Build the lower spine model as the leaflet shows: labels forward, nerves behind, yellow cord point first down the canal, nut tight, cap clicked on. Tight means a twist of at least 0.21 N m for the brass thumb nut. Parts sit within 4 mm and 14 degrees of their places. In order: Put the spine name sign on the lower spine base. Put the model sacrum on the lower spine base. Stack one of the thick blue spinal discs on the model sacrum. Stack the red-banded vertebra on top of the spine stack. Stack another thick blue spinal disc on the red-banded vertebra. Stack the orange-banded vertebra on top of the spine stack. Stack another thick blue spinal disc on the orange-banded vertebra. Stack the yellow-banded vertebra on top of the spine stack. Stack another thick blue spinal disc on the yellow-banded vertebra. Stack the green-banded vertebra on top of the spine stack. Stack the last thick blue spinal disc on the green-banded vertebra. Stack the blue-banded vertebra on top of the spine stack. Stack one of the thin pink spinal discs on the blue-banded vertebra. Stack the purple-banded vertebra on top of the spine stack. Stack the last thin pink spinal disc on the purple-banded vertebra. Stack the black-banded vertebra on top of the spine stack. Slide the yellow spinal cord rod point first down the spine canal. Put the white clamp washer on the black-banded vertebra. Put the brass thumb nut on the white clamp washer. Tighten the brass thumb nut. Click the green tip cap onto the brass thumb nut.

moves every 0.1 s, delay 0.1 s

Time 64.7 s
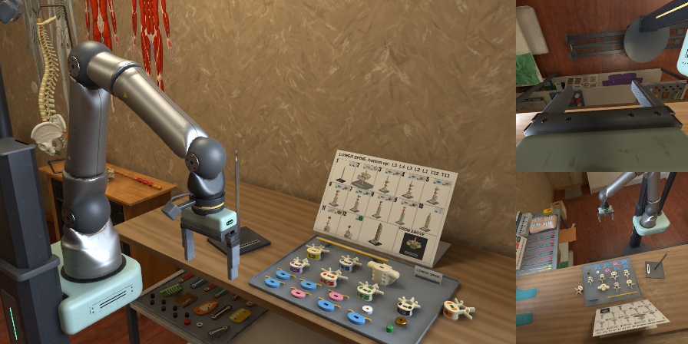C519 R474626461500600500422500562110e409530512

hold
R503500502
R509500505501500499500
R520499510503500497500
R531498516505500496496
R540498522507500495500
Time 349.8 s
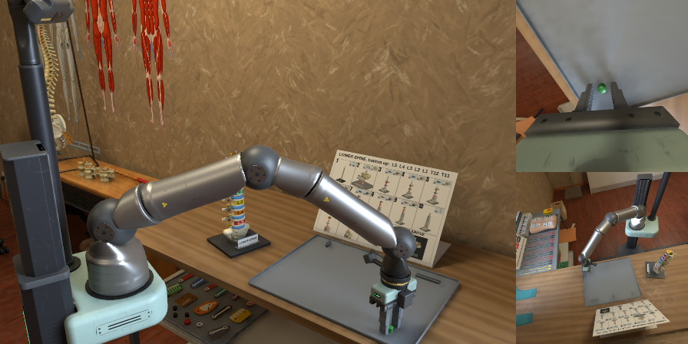C519 R578687491500600500583500556032e499585499

hold
hold
R500500500500500500468
hold
hold
hold
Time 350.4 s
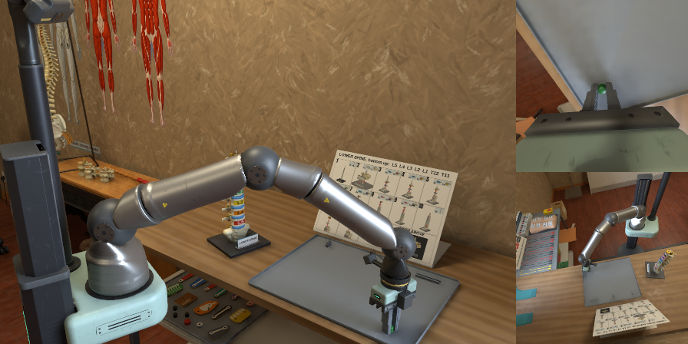C519 R578688491500600500583500556015e500585499

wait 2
R500493500
R500486500
R498475501
R496468504
R491464511
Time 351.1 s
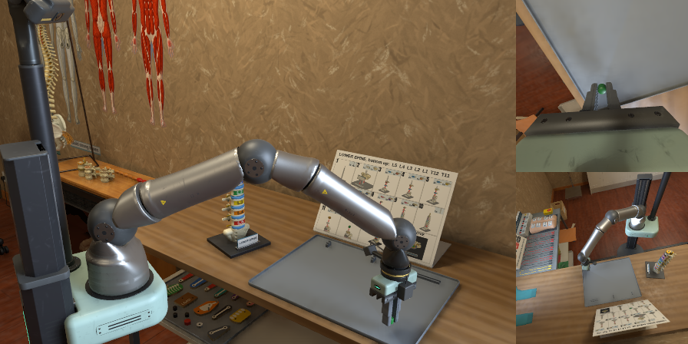C519 R578677492500600500583500556015e497579500

R484466519
R478469527
R474473532
R472474535e475468513
R471474535
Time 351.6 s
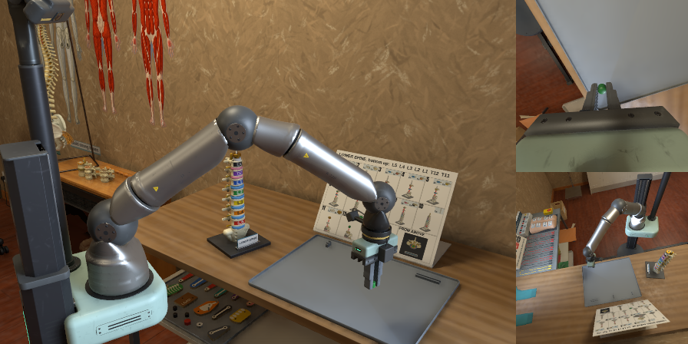C519 R567662505501600499583500556015e488564506

R471475534
R471475535
R471474534
R471475534
R471475535
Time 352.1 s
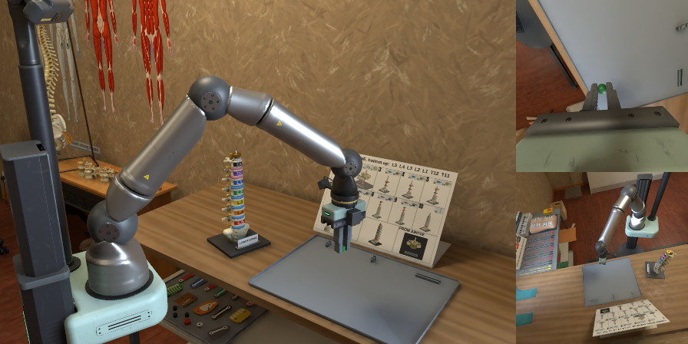C519 R551648524501600500583500556015e473549513

R472475535
R472474534
R471475534
R471475534
R471475534
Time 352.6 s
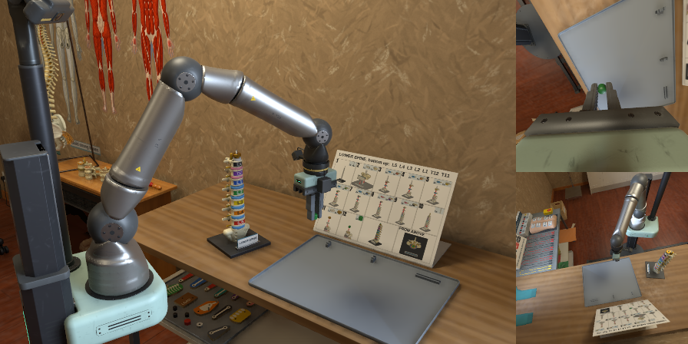C519 R535634543501600500583500556015e457539519

R471475534
R472474535
R472475535
R471475535
R471475534
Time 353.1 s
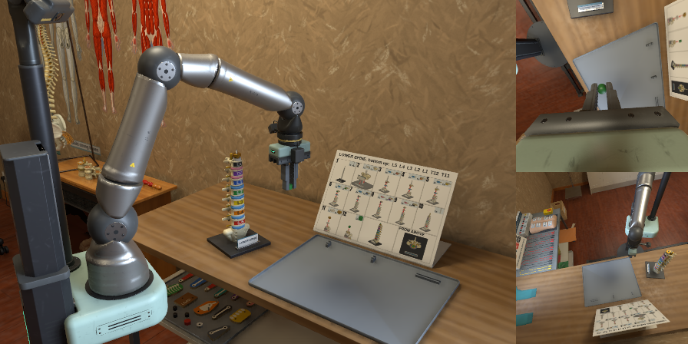C519 R519620562500600499583500556015e444533522

R471475534
R472474535
R472475535
R471475535
R471476535
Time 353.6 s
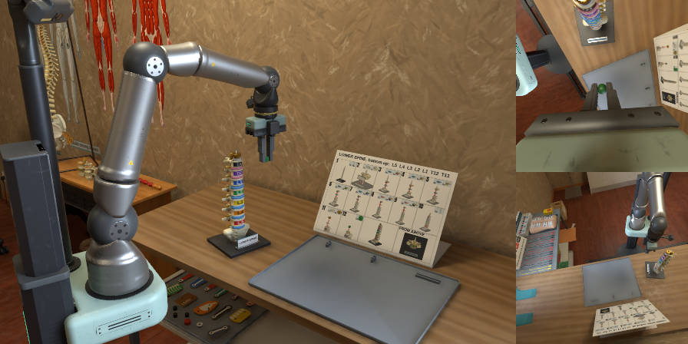C519 R503606581500600499583500556015e436531524

R470480536
R470484536
R471488535
R474493532
R481497524
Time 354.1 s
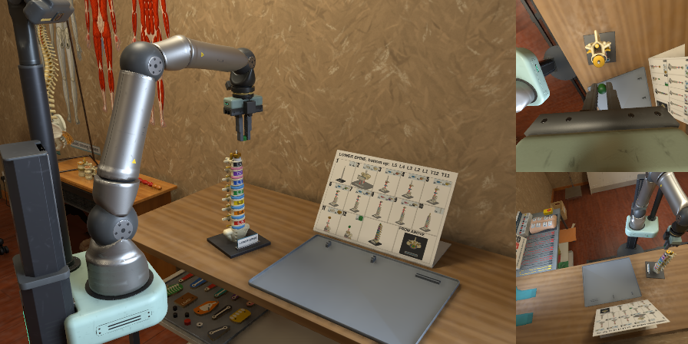C519 R485596602500600499583500556015e433531529

R488499514
R494500506
hold
hold
hold
hold
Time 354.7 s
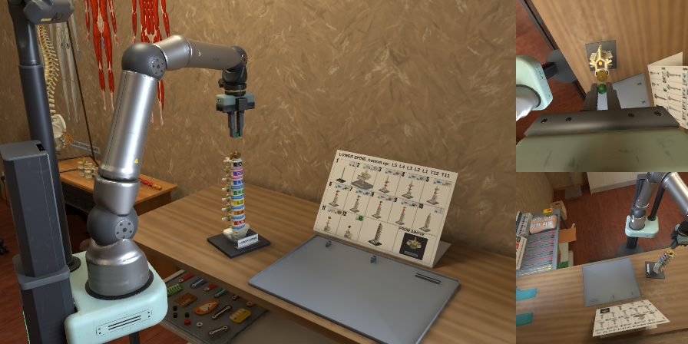C519 R482596606500600500583500556015e433532531

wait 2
R500506500
R500512500501500500500
R500517500
R500519499
R501518500
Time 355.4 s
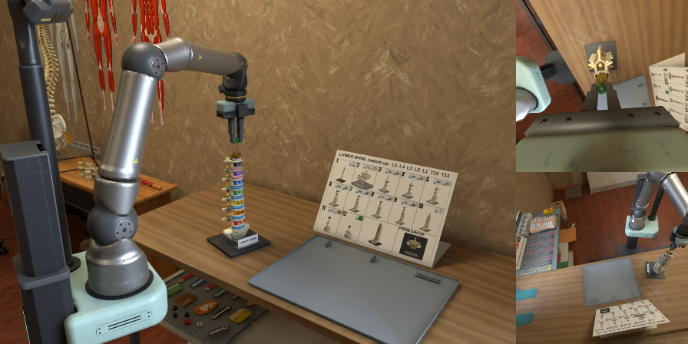C519 R482602606500600500583500556015e433532531

R501513500
R500509500
R500506500e504501499
R500503500
hold
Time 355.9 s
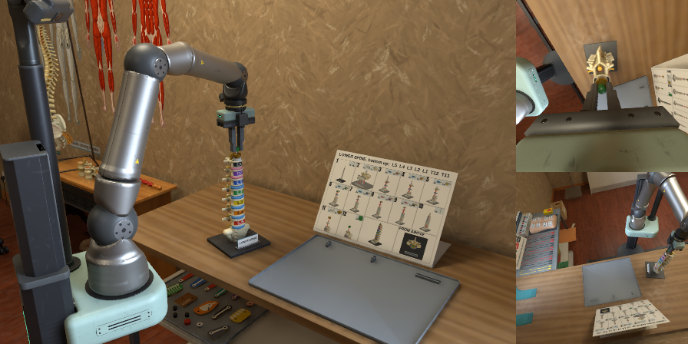C519 R482608606500600500583500556015e434532531

hold
R500502500
R500504500
R500505500
R500506500
R500508500
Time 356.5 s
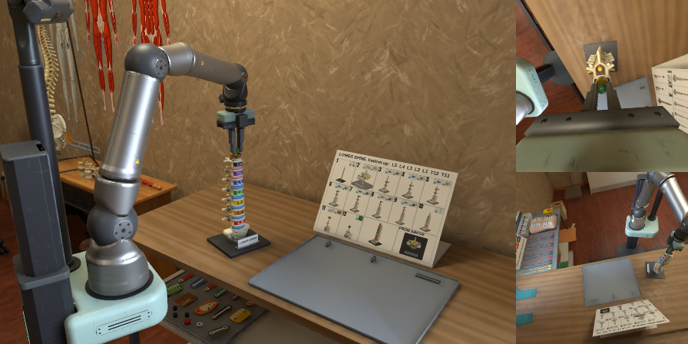C519 R482608606500600501583499556015e434532531

R501509500
hold
hold
R501506500
R501504500
R501501500
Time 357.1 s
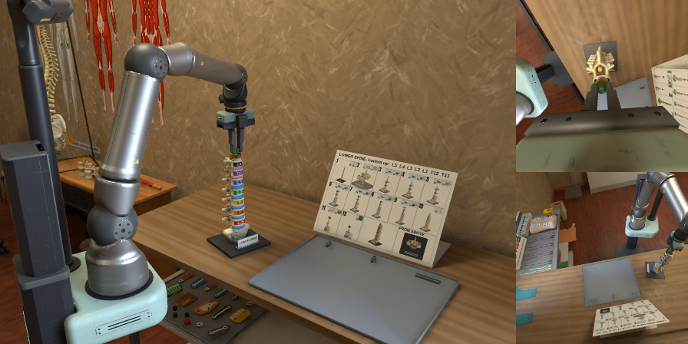C519 R482608606500600501583499556015e434532531

R501498500
hold
hold
R501499500
R501500500
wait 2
R501500500500500500517
hold
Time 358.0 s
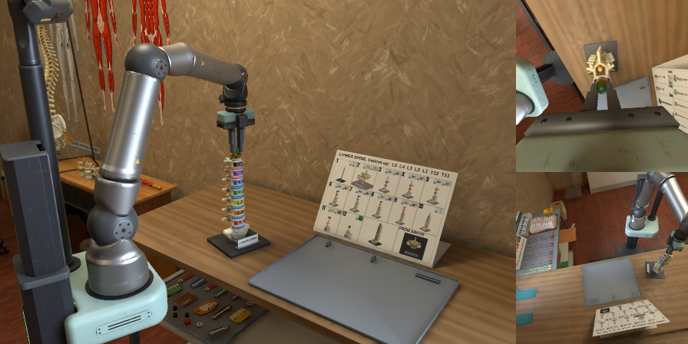C519 R482608606500600500583500556015e435532531

hold
hold
R499500500
hold
hold
hold
